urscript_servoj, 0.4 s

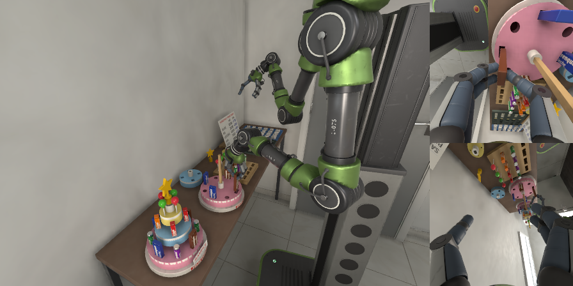R joints 57 16 130 -132 107 19, 410 -439 1262, 31 53 -79, -87 50 0, 100, tips 0 -59 146, 12 58 147, -12 58 147. L joints -37 -16 119 -12 -63 -146, 366 5 975, -2 -17 -98, 99 -15 0, 9, tips 0 14 145, 12 -12 147, -12 -12 147. Torso joints 785. Base. Camera 172 773 1514, 32 -85 -42, -94 -34 -5
servoj([0.9895, 0.2724, 2.2753, -2.3019, 1.8733, 0.3326]) # right
rq_move(53) # right
set_thumb([0.000, -0.059, 0.146]) # right
set_index([0.012, 0.058, 0.147]) # right
set_middle([-0.012, 0.058, 0.147]) # right
servoj([-0.6451, -0.2793, 2.0734, -0.2132, -1.1051, -2.5540]) # left
rq_move(236) # left
set_thumb([0.000, 0.014, 0.145]) # left
set_index([0.012, -0.012, 0.147]) # left
set_middle([-0.012, -0.012, 0.147]) # left
set_torso([0.785])
set_base([0.000, 0.000, 0.0000])

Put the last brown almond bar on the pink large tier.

set_thumb([0.000, -0.060, 0.146]) # right
servoj([-0.6498, -0.2676, 2.0531, -0.2226, -1.1215, -2.5421]) # left
rq_move(255) # left
set_thumb([0.000, 0.005, 0.142]) # left
set_index([0.012, -0.004, 0.144]) # left
set_middle([-0.012, -0.005, 0.144]) # left
set_base([0.000, 0.000, -0.0002])
